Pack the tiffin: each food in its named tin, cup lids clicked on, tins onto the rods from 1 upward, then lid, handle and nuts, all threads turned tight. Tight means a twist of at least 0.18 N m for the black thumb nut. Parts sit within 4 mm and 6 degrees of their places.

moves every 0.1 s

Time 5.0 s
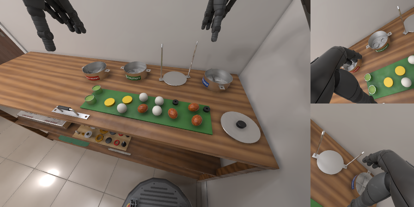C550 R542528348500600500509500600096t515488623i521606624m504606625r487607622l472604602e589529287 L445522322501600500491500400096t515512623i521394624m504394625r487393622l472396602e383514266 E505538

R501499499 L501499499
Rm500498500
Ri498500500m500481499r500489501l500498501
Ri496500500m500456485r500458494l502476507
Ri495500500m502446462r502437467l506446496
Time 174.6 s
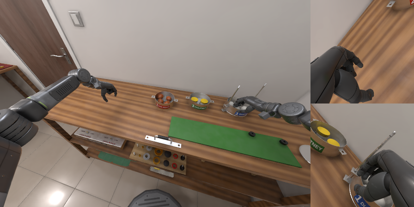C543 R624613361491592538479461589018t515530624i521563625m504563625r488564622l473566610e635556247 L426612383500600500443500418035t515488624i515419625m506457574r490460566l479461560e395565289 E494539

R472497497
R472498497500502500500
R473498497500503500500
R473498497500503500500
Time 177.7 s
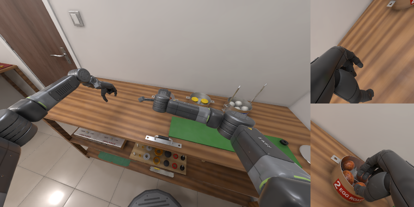C543 R510614380508591541516458589018t515531624i521564625m504563625r488564622l473566610e577585308 L426612383500600500443500418035t515488624i515419625m506457574r490460566l479461560e395565289 E494539

R503500499
hold
hold
hold
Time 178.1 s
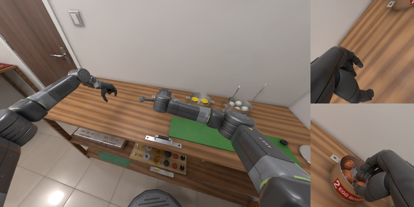C543 R511615380508591541516458589018t515531624i521564625m504563625r488564622l473566610e577585308 L426612383500600500443500418035t515488624i515419625m506457574r490460566l479461560e395565289 E494539

R501511499
R501523500500501500500
R501526499
R501521499e497507497
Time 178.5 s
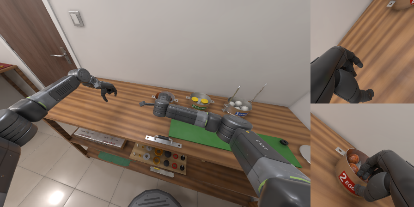C543 R511624380508591541517458589018t515531624i521564625m504563625r488564622l473566610e577589306 L426612383500600500443500418035t515488624i515419625m506457574r490460566l479461560e395565289 E494539

R500512499
hold
R501500499
R501499499
Rt500502500i500497500m500498500r500497500l499497500
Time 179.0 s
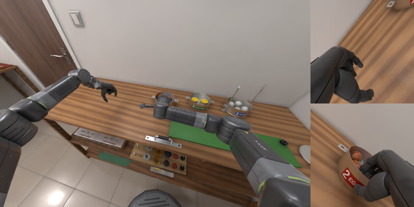C543 R511626381508591541517458589018t515531624i521563625m504563625r488564622l473566610e576590306 L426612383500600500443500418035t515488624i515419625m506457574r490460566l479461560e395565289 E494539

Rt500505500i500495500m500496500r500495500l499494500
Ri500495500r500495500l500496500
Rt500504500i500495500m500496500r500495500l500500499
Rt500504500i500495500m500496500r500495500
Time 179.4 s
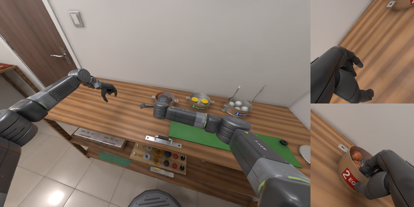C543 R511626381508591541517458589008t515535624i521557626m504558625r488557622l473564609e576590306 L426612383500600500443500418035t515488624i515419625m506457574r490460566l479461560e395565289 E494539

Rt500499500i500494500m500496500r500495500
Ri500494500m499496500r500495500
Ri500499500m499496501r500496500
Ri500499499m500496500
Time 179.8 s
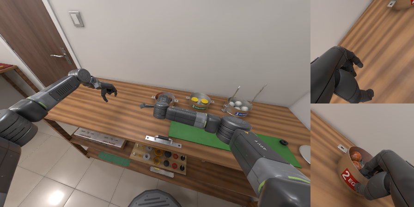C543 R511626381508591541517458589005t515533625i521554626m504553626r488552622l472564609e576589306 L426612383500600500443500418035t515488624i515419625m506457574r490460566l479461560e395565289 E494539

Rt502517495i499488496m501498498r500495500
Rt504531487i498482493m501495496r500495498l500499500
Rt503530487i498482492r501494497
R501498499t503529487i500481491m500496498r501493497
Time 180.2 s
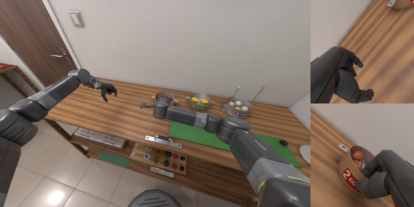C543 R511626380508591541517459589000t516537624i521551625m505549623r487551622l472564609e576589306 L426612383500600500443500418035t515488624i515419625m506457574r490460566l479461560e395565289 E494539

R501493500r501494497
R501487500i498483493m500498499l501499500
R500482500t503531485i498482492m500498499r501493497
R500482499t503534482i498479490m500496498
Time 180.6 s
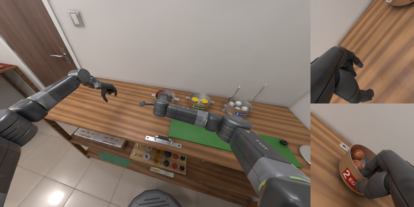C543 R511622380508591540517459589000t516537624i521551626m504549623r487550622l473563609e576588306 L426612383500600500443500418035t515488624i515419625m506457574r490460566l479461560e395565288 E494539

R500486498t504538479i498477488r501493497l500499500
R501493499502500499500t504540478m500495498r502492496
Rt504539478r502491496
Ri498477488r502492496l501498500
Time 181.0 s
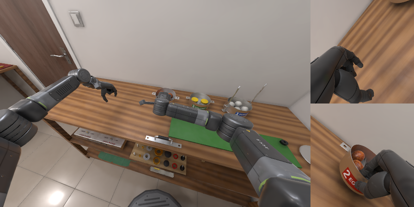C543 R511620381509591541517458589000t516537624i521551625m504548623r487549622l472562609e577587307 L426612383500600500443500418035t515488624i515419625m506457574r490460566l479461560e395565289 E494539

hold
hold
hold
R500497498
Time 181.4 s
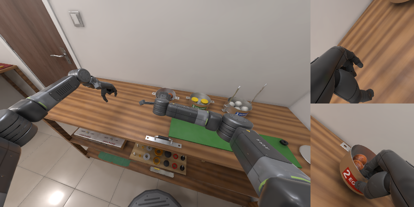C543 R511620381508591541517458589000t516537624i521551625m504548623r487549622l472560609e577587307 L426612383500600500443500418035t515488624i515419625m506457574r490460566l479461560e395565289 E494539

hold
hold
hold
R500488499t502539478m501496497l500499500
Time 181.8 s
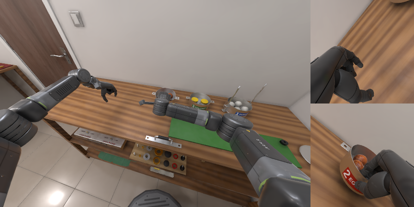C543 R511620380509591541517458589000t516537624i521551625m504548623r487549622l472560609e577587307 L426612383500600500443500418035t515488624i515419625m506457574r490460566l479461560e395565289 E494539

R501477499
R505469498e505485505
R511468497501499500500l501498500e512484503
R521465497501498500500e521483499
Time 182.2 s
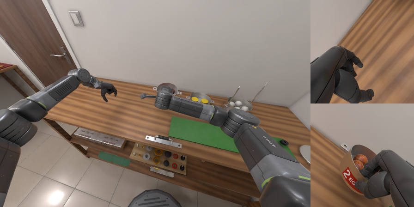C543 R514607380508591542516458589000t516537624i521551625m504548622r487549622l472559609e579582308 L426612383500600500443500418035t515488624i515419625m506457574r490460566l479461560e395565288 E494539

R530464495500497500500e530483494
R535462495500497500500e533482491
R536463494500497500500e532482489
R536462494500497500500e531481488
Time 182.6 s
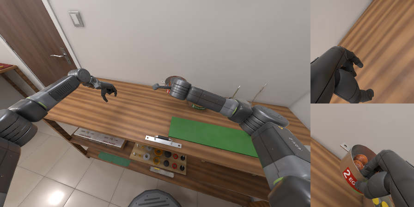C543 R528592378505591541512459590000t516538624i521551625m504548622r487549622l473558609e593574305 L426612383500600500443500418035t515488624i515419625m506457574r490460566l479461560e395565289 E494539

R536463494500496499500e531482486
R536462495500496499500e530482484
R536463494500496500500e528482482
R536464494500496500500e526483481
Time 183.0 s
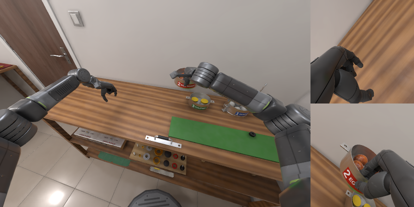C543 R544577376503592540507460591000t516537624i521551625m504548622r487549622l473558609e606566298 L426611383500600500443500418035t515488624i515419625m506457574r490460566l479461560e395565288 E494539

R538466493500495500500e525484479
R541472493499495500500t501538478m500497498l500498500e527487475
R545478493499495500500
R548486493500495499500
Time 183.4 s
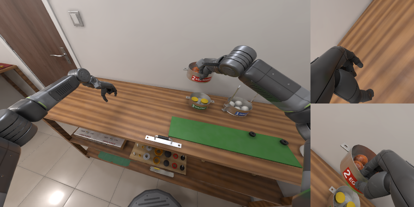C543 R562567373500593538500462593000t516538624i520551626m504548622r487548622l472557609e618561286 L426611383500600500443500418035t515488624i515419625m506457574r490460566l479461560e395565289 E494539

R549491493500495499500
R550496492500495500500m501496498r502492496l501498499
R549497492500495500500
R550498492500495500500
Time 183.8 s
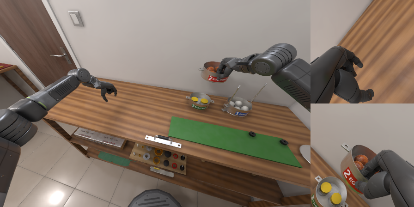C543 R584566371497593536492463593000t516538624i520551626m505548622r488548622l473557609e628559271 L426611383500600500443500418035t515488624i515419625m506457574r490460566l479461560e394565289 E494539

R549498492500495500500
R549498492500496499500
R549499492500496499500
R548500492500496500500
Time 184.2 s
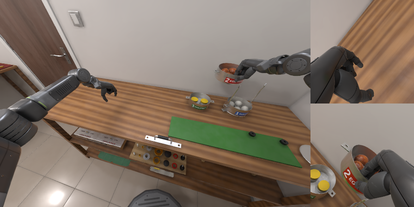C543 R605567368495594535486465593000t516538624i520551626m505548622r488548622l473556609e632557259 L426611383500600500443500418035t515488624i515419625m506457574r490460566l479461560e394565289 E494539

R549500492500496500500
R549501492500496499500t500538478i498476487m500497498r501493496l499500500
R548502492500496499500
R548502492500497499500
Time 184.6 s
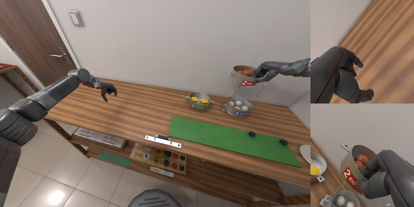C543 R627569365493594533481466592000t516538624i521551625m505548622r487548622l472557609e634556254 L426611383500600500443500418035t515488624i515419625m506457574r490460566l479461560e394565289 E494539

R546501492500497499500
R539503493
R529507495501498499500
R517513496
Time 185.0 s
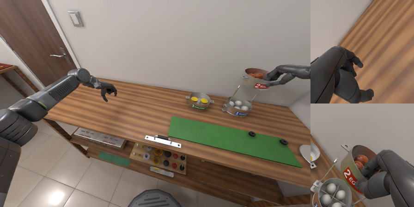C543 R642572363492594533478467592000t516538624i521551626m505548622r487548621l472557609e634556254 L426611383500600500443500418035t515488624i515419625m506457574r490460566l479461560e394565289 E494539

R507518497
R502519498
R499517499500500500500t499538479l501498500
R498509499
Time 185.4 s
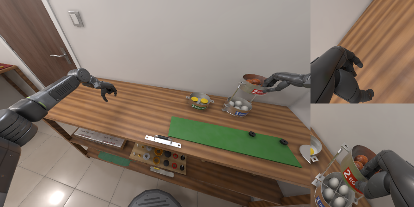C543 R644581363493595532478468592000t516538624i521551625m505548622r487548622l473557609e634556252 L426611383500600500443500418035t515488624i515419625m506457574r490460566l479461560e394565289 E494539

hold
R499497498
hold
R499497499501499500500
